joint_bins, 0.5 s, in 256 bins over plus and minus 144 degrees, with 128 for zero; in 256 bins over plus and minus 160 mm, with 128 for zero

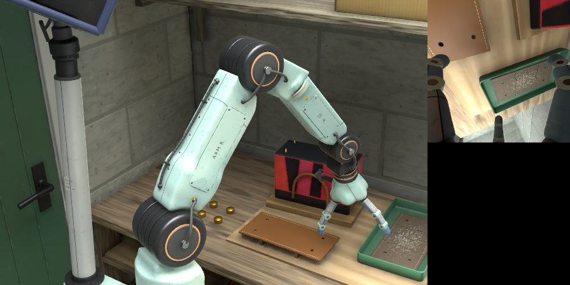R joints 23 25 111 7 22 13, 484 -202 111, 27 -10 -96, 70 -66 26, 142, tips 0 -94 139, 81 47 140, -81 47 140. Torso joints 308. Base. Camera -788 -693 990, 73 53 -44, 57 -82 -5

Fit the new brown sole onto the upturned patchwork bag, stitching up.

116 126 131 122 133 118 255 128 128 128 128 128 128 128 128 128 128 128 128 128
